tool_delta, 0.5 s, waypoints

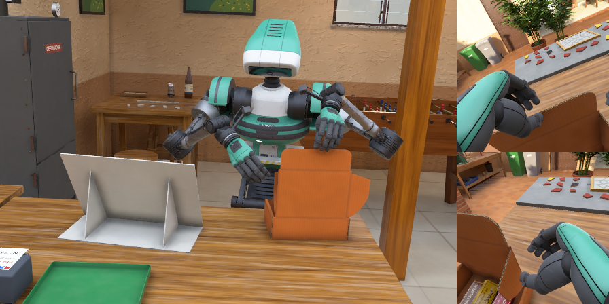R 130 459 1479, 69 72 0, 5 -4 -100, 36, tips 15 21 124, 21 72 126, 4 73 126, -12 72 121, -28 74 109. L 289 365 1474, -28 91 -30, -5 30 95, 13, tips 15 -34 123, 21 -62 125, 3 -61 124, -13 -62 122, -28 -63 109. Base. Camera 1461, 1 26 97, 100 -4 0

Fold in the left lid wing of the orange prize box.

R576501450486462490493t500507499i500496499m500498500r500495500l500495500 L388465476485517494519t500511501i500491501m500490501r500490500l501489500 B500500500
